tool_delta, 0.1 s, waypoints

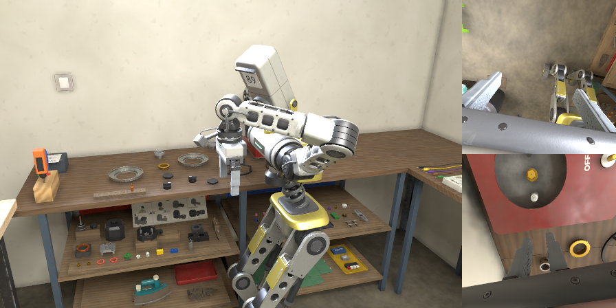R 111 647 2141, 0 100 0, 33 0 -94, 22. L -3 445 964, 0 100 0, -27 0 96, 110. Base. Camera 789, 0 35 94, 100 -1 0

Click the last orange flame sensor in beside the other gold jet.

R487506500500500499500 L499500501 B501500500
